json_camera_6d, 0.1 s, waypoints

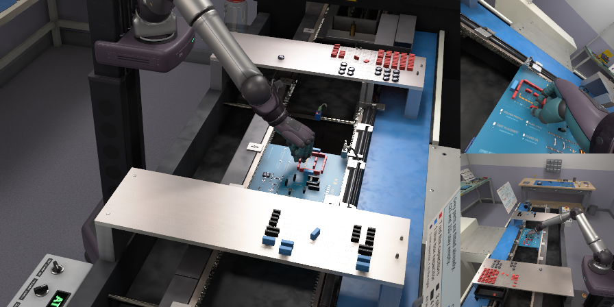R 190 12 1805, 6 80 59, 94 16 -31, 0, tips 15 39 125, 16 55 125, 7 44 66, -10 41 59, -21 40 53. Base. Camera 1196, 1 -82 -57
{"arm": {"position": [0.190, 0.012, 1.805], "rotation": [0.346, -0.572, 0.743, 0.936, 0.164, -0.310], "gripper": 0.000, "thumb": [0.015, 0.039, 0.125], "index": [0.016, 0.055, 0.125], "middle": [0.007, 0.044, 0.066], "ring": [-0.010, 0.041, 0.059], "little": [-0.021, 0.040, 0.053]}, "base": [0.000, 0.000, 0.000]}

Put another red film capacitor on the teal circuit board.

{"arm": {"position": [0.191, 0.015, 1.807], "rotation": [0.346, -0.585, 0.733, 0.936, 0.170, -0.307], "gripper": 0.000, "thumb": [0.016, 0.044, 0.123], "index": [0.017, 0.050, 0.124], "middle": [0.006, 0.044, 0.066], "ring": [-0.010, 0.041, 0.060], "little": [-0.021, 0.040, 0.053]}, "base": [0.000, 0.000, 0.000]}
